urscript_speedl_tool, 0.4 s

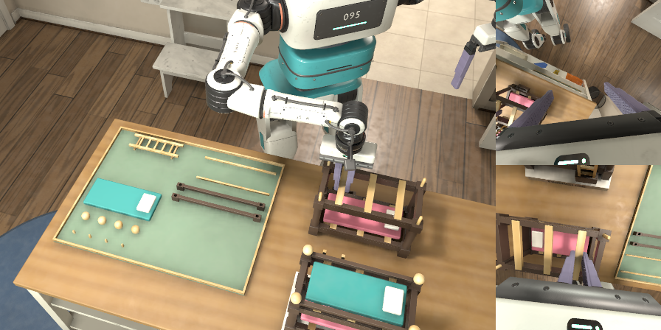R 250 1067 741, 6 100 -1, -96 6 28, 17. L 615 901 976, 0 100 0, 95 0 31, 128. Base. Camera 1235, 0 80 60, 100 0 0

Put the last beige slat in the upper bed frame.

speedl(in_tool([-0.001, -0.004, 0.012, -0.13, 0.01, 0.00]), a=5) # right
rq_move(239) # right
speedl(in_tool([0.000, 0.000, 0.000, 0.00, 0.00, 0.00]), a=5) # left
rq_move(0) # left
set_base([0.000, 0.000, 0.000])
